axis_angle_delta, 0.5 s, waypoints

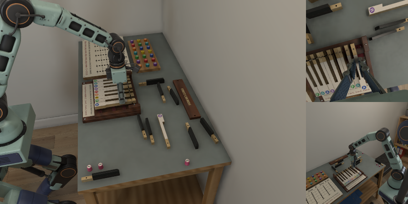R 498 127 71, 0 -1 -100, 1 -100 1, 12. Base. Camera 458 -790 839, 15 74 -66, 98 -21 -1

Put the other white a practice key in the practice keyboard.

position: 0.0 0.0 -0.9; rotation: 0.02 -0.06 -1.00 0.5; gripper: 0.0
base: 0.0 0.0 0.0
